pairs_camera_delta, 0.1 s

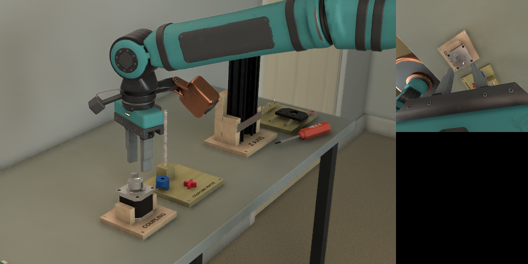R -119 58 1331, -2 92 40, -60 -33 73, 40. Camera 1476, 2 -92 -40

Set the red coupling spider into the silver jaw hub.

position x=+34 y=-13 z=+35 rotation rx=+0.0 ry=-0.9 rz=-0.5
